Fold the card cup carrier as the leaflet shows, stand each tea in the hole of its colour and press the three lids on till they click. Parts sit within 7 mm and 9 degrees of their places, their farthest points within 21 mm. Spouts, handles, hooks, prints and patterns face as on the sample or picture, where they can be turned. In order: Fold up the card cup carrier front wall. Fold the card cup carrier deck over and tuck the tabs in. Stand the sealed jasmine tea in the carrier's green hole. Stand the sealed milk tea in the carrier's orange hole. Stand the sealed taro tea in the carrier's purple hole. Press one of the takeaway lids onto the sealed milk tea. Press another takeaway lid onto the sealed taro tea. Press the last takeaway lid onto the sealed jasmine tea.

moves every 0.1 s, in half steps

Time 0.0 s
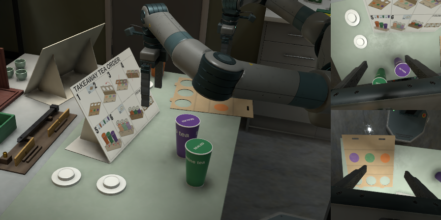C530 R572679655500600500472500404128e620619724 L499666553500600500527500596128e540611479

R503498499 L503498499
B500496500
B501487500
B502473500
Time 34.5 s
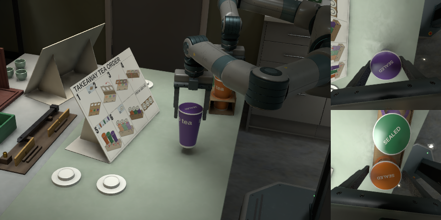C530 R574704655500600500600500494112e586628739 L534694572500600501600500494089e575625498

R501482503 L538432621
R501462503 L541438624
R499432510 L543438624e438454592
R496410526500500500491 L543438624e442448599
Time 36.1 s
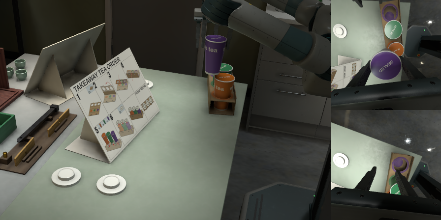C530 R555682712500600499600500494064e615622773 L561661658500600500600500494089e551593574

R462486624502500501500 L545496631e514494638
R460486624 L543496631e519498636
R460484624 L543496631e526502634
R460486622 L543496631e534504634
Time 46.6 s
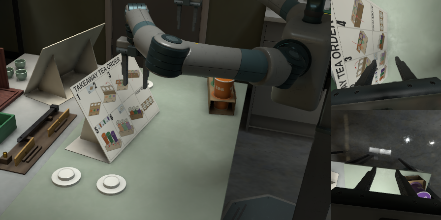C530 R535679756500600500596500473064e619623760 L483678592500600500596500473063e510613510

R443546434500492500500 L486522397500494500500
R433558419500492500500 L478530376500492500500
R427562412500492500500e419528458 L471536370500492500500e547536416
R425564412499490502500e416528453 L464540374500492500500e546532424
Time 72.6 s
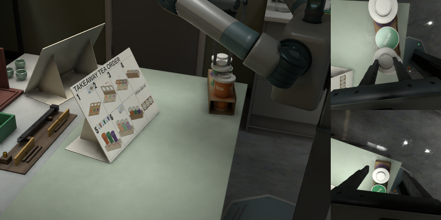C530 R582663726500600500600500494113e652618767 L570683664500600501600500494049e516596602

hold
hold
L505502512
L508506528
L516510551
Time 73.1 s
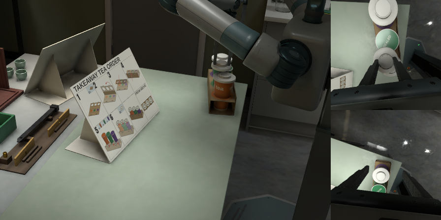C530 R582663726500600500600500494113e652618767 L571684667500600500600500494049e516597603

L523514568
L523520574
L521526567
L514532544e519524541
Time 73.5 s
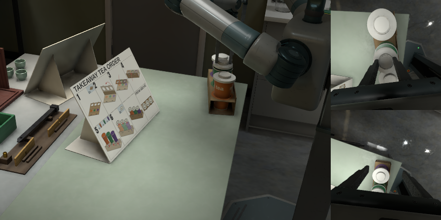C530 R582663726500600500600500494113e652618767 L574687678500600500600500494049e521601614

L508534521e509522526
L505534504e502518513
R501496496 L503532497
L501532496500500500508
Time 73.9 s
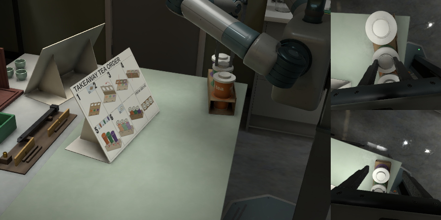C530 R582663726500600500600500494113e652618767 L575692681500600501600500494052e523603617

L501538496
L499538496498500499508
L499534496
L499520496498500499508
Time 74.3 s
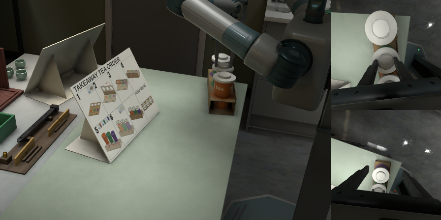C530 R582663726500600500600500494113e652618767 L575693681500600501600500494053e522604618

L500506494
L502494494
L502482494
L502480494
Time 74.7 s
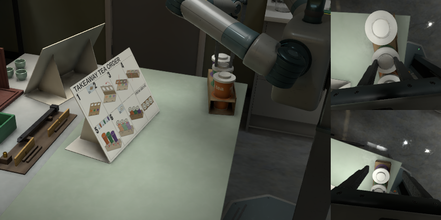C530 R582663727500600500600500494113e652619767 L575693681500600500600500494054e522604618

hold
hold
hold
hold
L499504497500500500490
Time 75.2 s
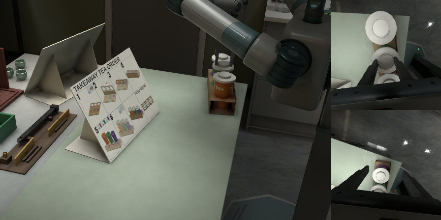C530 R582663726500600500600500494113e652618767 L575691681500600500600500494054e523603617

L501512498
hold
L501504498502500501510
L501498498
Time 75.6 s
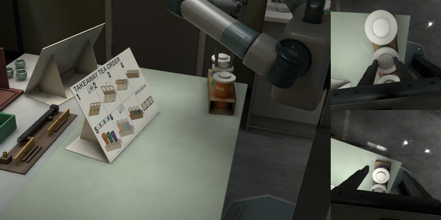C530 R582663726500600500600500494113e652618767 L575693681500600500600500494064e522604618

L501494496
L501480496
L500458494500500500523
L496426484e503458478
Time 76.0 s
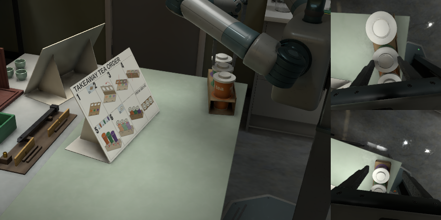C530 R582663726500600500600500494113e652618767 L575691681500600500600500494078e522603617

L494398473500500500526e499442462
L492382460e497434449
L490382451e495440442
L491404455498500499500e496452451
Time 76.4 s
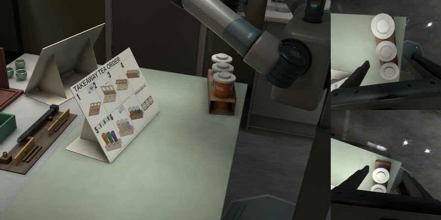C530 R582663726500600500600500494113e652618767 L574672675500600501600500494113e522592609

L492430464
L496460480
hold
hold
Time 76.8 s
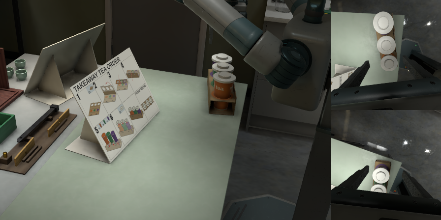C530 R582663726500600500600500494113e652618767 L573663671500600500600500494113e522587604

hold
hold
hold
hold
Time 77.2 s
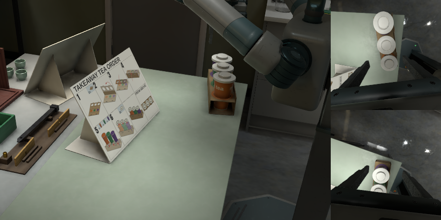C530 R582663726500600500600500494113e652618767 L572663671500600500600500494113e522587604

hold
hold
hold
hold
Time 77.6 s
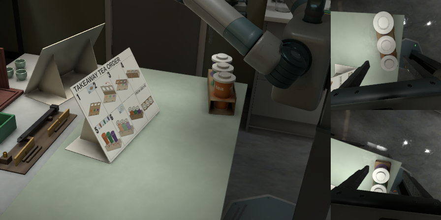C530 R582663726500600500600500494113e652618767 L572663671500600500600500494113e522587604

done
